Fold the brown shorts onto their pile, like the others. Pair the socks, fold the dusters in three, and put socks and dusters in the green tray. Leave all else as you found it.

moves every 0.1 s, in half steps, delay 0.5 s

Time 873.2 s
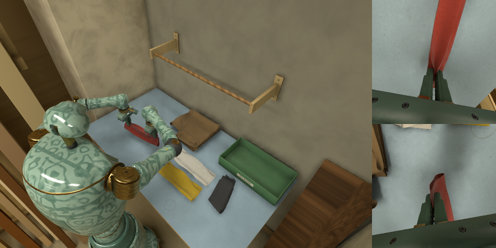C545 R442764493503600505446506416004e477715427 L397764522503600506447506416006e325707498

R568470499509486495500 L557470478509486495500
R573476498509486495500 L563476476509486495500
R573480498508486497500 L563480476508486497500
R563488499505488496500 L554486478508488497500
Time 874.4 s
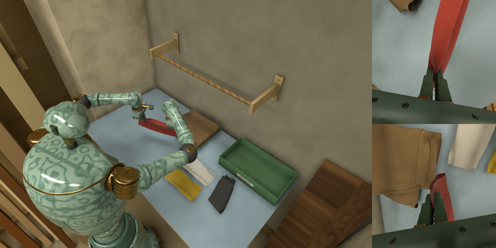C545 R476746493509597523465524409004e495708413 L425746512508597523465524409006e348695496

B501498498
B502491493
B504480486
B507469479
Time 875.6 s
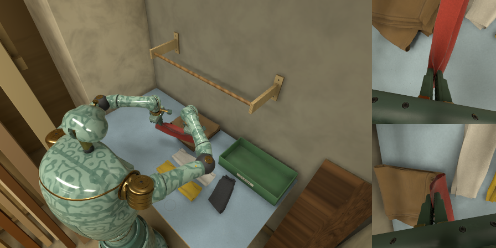C545 R507746476511597521456524413004e514708397 L458746500511597521457524413006e376695493

B512438456
B511443459
B510450464
B509457469
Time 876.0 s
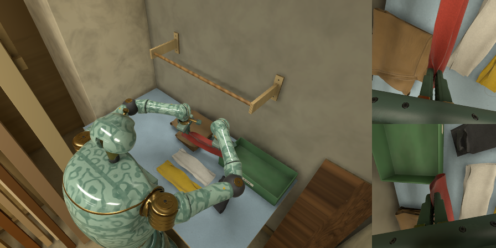C545 R546746448514597520445524420004e542708370 L502746479513597520445524420006e417695484

B507466476
B505477484
B503488491
hold
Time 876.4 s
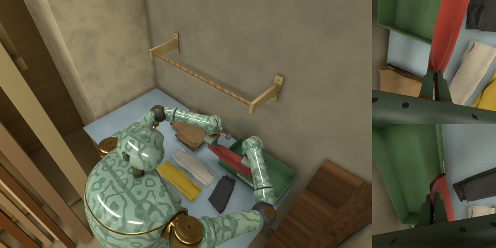C545 R581746414516597518434524429004e569708334 L541746451516597518435524428006e464695466

hold
hold
hold
hold
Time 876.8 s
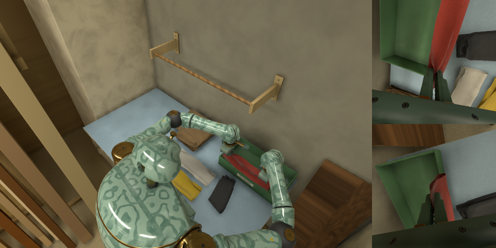C545 R593746401517597517431524432004e576708322 L555746439517597517431524432006e477695458

hold
hold
hold
hold
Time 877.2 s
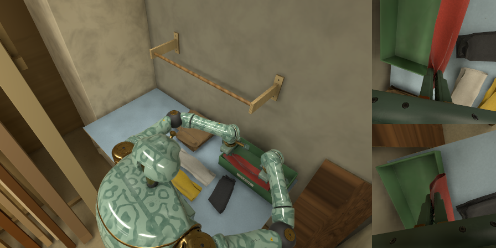C545 R593746401517597517430524432004e577708321 L555746439517597517431524432006e479695458

R509502505 L509502508
R518506513 L518506516
R526512520 L525512521
R528520519 L526520520
R522530515498500501500 L522530515498500501500
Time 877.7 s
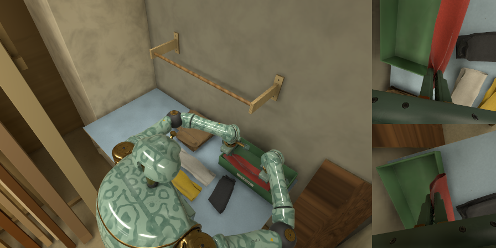C545 R593746401518597517430524432004e577708320 L555746439517597517431524432006e479695458

R515538509497500502500 L516540510497500502500
R509546505497500502500 L509546505497500502500
R504550502497500502500 L502548503497500502500
R500548500497500502500 L500548500497500502500
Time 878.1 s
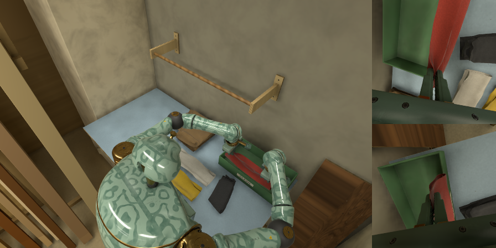C545 R597748403517597517430524432004e576709324 L559747442517597517431524432006e480696456

R499548498497500502500 L498548501497500502500
R500546500497500502500 L500548500497500502500
R502546503 L501544502
R508544507 L508544507
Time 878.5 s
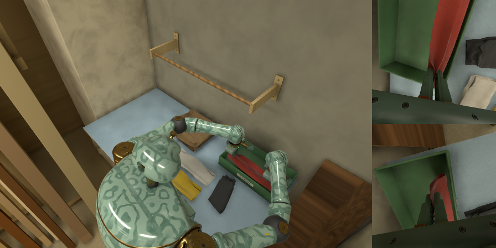C545 R601757406515598515430521432004e573713329 L563757445515598515430521431006e484703452

R514542512 L513542513
R518538516 L517540518
R521536519502500499500 L519536521502502499500
R523534523503500498500 L523534523503502498500
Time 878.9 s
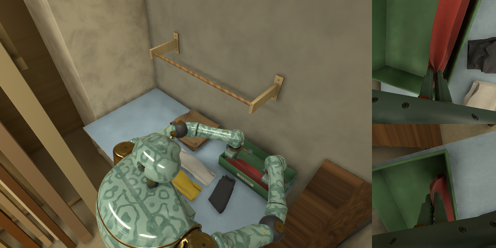C545 R601766406513598512430518431004e572716330 L563766445513598512430518431006e484707451

R524530524505500496500 L524530524505500496500
R521522519 L521524519
R514516514502500496500 L514516514
R508506507 L506506508
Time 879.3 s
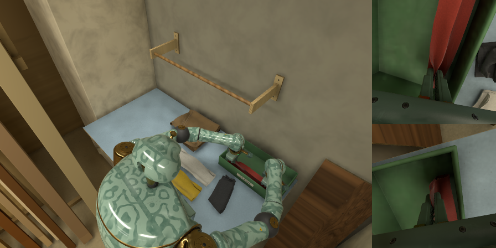C545 R604777410513598512429518431004e567719337 L566777448513598512430518431006e488713444

hold
L500498500502500499500
hold
R500500500
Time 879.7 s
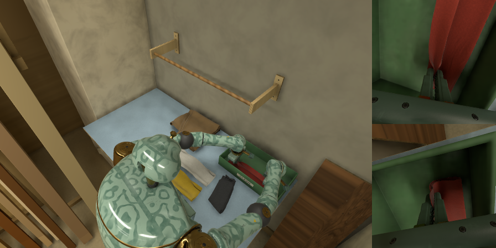C545 R608783414513598514430520432004e563718345 L570783453514598514430520432006e492714438

hold
hold
R502498503500500500512 L502498503500500500511
R506498508500500500518 L508500507500500500516
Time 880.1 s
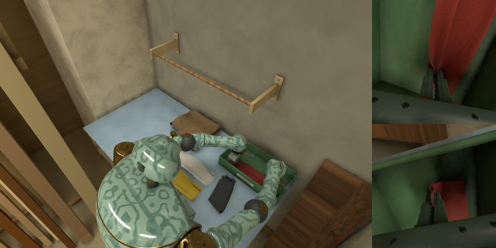C545 R609784415515598515430521432004e562717347 L571784454515598514430521432006e493714436

R514500514505500496500 L514500514503500495500
R518500519508500491500e462472558 L519500518508500491500
R523498523512500486500e455468559 L523498523513500487500
R524496524515500483500e466480540 L526496523516500485500
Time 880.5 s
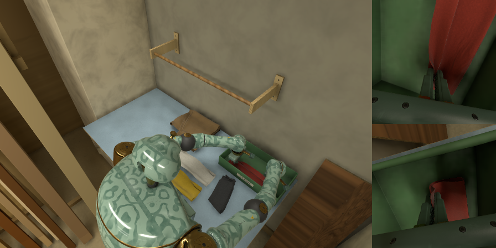C545 R609784415515598515430521432004e561717347 L571784454515598515430521432006e493714436

R529496523515500483500e489502509 L526496526518500483500
R526496523513500484500e510516484 L526496526516500485500
R519496518511500488500e517518476 L521496519511500488500
R513496513508500491500e512512483 L514494512507500492500
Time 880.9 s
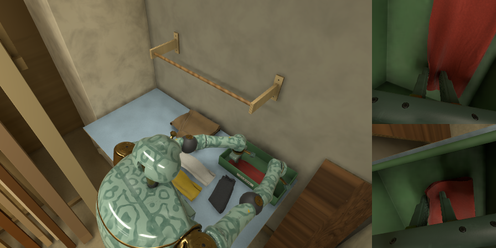C545 R612784418517597518430525433022e556713355 L574784457518597517431525432022e496714431

hold
R502498503502500499500 L501498504
hold
hold
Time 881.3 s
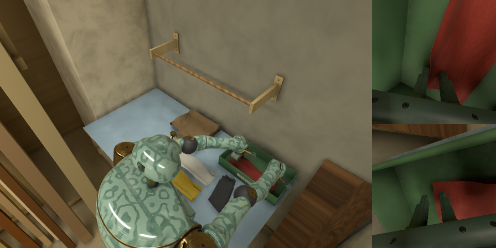C545 R618783423528592527434539436022e553712359 L580783462528592528434539436022e496714431

hold
hold
hold
L499500498
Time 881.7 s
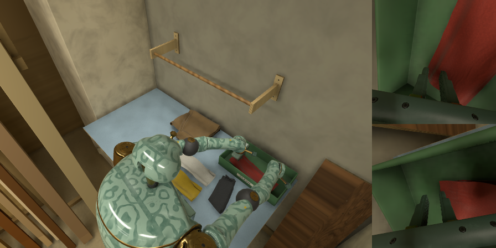C545 R619783425531590530436544437022e555714357 L582783464531590531436543437022e497714428

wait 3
R498484501500500500503e523506474 L499484498502500499503
R497468500500500500506e540510450 L498468497502500499506
R494454492498500501500e546506443 L491454495498500501500
R488446489498500504505e540496450 L487446490497500502505
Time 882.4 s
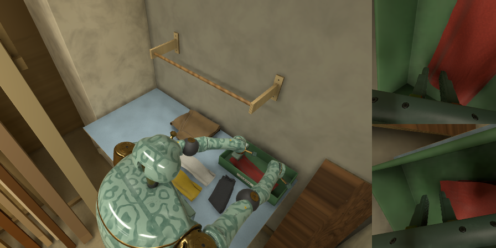C545 R620783424531590531436544437022e555714356 L582783464531590531436544437022e497714428

R480442485497500505500 L480442485495500504500
R472444484495500507505 L472446481492500506505
R465448479493500508500 L464448477493500508500
R460454476493500508500 L462454474493500508500e474470541
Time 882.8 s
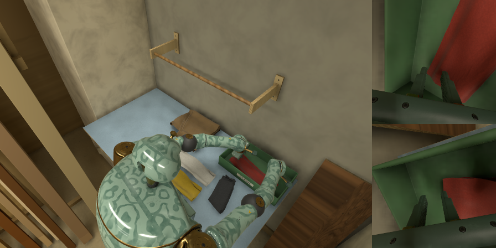C545 R619779424531590530436544437028e559715351 L581779463531590531436544437028e495713433

R463462479495500507500 L464462477494500505500
R469474484497500505500 L471474482494500505500
R483486491 L484486490
R495496497498500501503 L495496497498500501503
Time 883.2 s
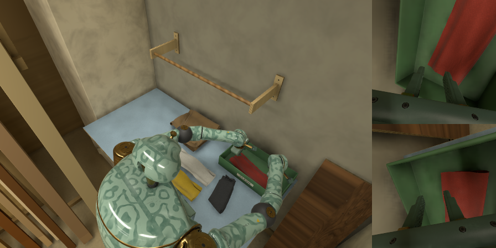C545 R615767421528592527434539436038e567714341 L577767460528592528435539436038e490708444

L499500498
hold
R497498500
hold
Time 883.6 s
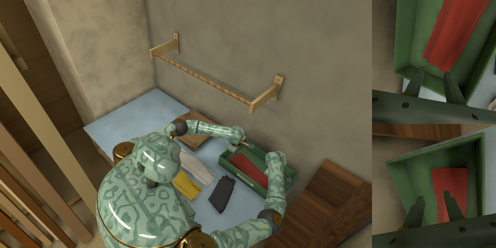C545 R608760417525594524433535435038e571713335 L570761456525594524433535434038e484703452

hold
hold
R478492495497500502500 L476492496498500504500
R451484490495500507505 L450484491495500507506
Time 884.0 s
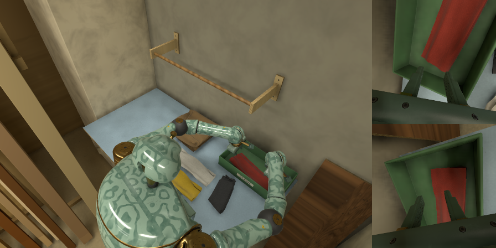C545 R608760417525594524433534434041e571712334 L570761455525594524433535434041e484703452

R426478490493500508500 L424478491493500508500
R408478491490500510504 L404478492490500510503
R404482495489500512500 L398484497489500512500
R403488500489500512500e497484512 L398490504489500512500
R399496509490500510500 L398496513490500510500
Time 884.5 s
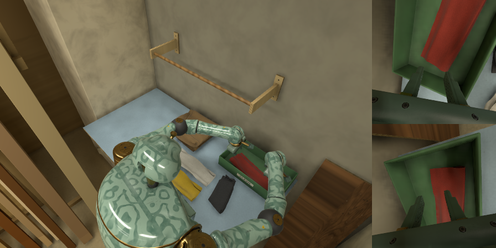C545 R606760416524594523432533434041e571712334 L568760455524594523433533434041e483703453

R400500516492500509503 L396500517490500510503
R398504523493500511500 L394504521492498509500
R398506525493500511500 L393508526492498509500
R399510527493500508500 L396510530492500509500
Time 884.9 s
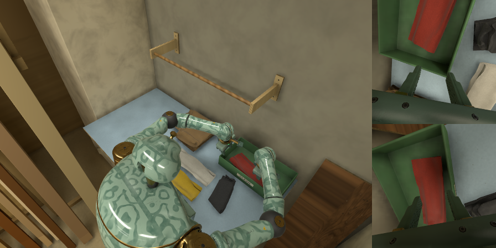C545 R589756414518597517431525432050e572711332 L550756454518597518431525433050e470700464

R400512531493500508503 L397512531492500509503
R405514535493500508500 L401514533492500509500
R411516535493500508500 L406518536492500509500
R415526537493500508500 L410526541492500509500
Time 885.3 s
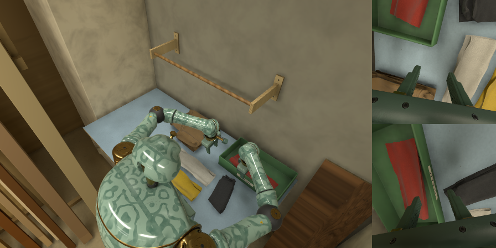C545 R568756417512599511429516431053e570709338 L529756457512599512430517431053e452698472

R419536539492498509500 L416536542492500509500
R429554536492498509500 L425556537490500510500
R444568529492500509500 L438568531493500511500
R467566516 L464564519495500507500
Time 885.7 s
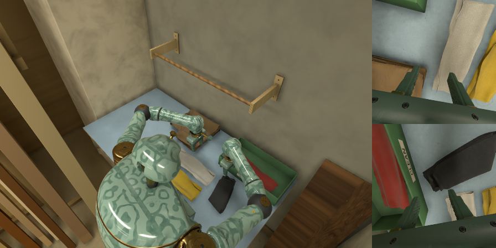C545 R545759424506600505428508431056e560709352 L505759465506600506429508430056e428699476

R489552506500500503500 L487550506498500504500
R500530500 L497528500
R502510499500500500500
hold
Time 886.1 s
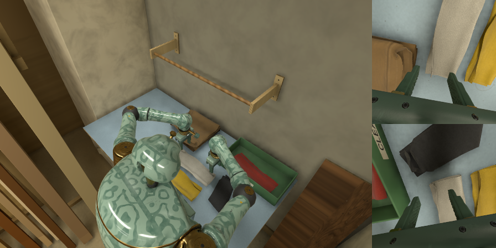C545 R528769432499600499429499430056e547714363 L488769473500600499429499430056e416702475

hold
hold
hold
L502498499
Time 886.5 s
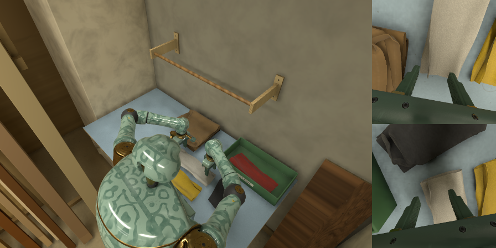C545 R526778433497600497428496430056e543718364 L485778475497600497429496430056e416704474

R502498499
hold
hold
hold
R500504503500500500497 L507502499500500500497
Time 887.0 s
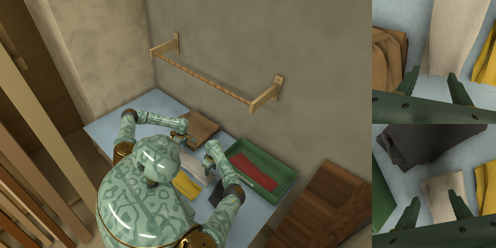C545 R526778433497600497428496430056e543718364 L485778475497600498429496430056e416704474

R499508508 L514508499
R500514513 L517514499
R500518513 L514518499498500501500
R501520507500500500500 L509520498
R498522501 L502522499
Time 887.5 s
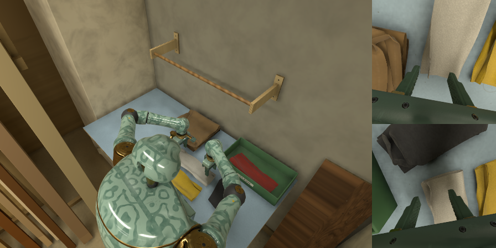C545 R526778433497600497428496430056e543718364 L485778475497600498429496430056e417704474

R499526498500500500497 L499526498
R499526498 L500526500502500499497
R500522500 L500522500
R500516500 L499516498
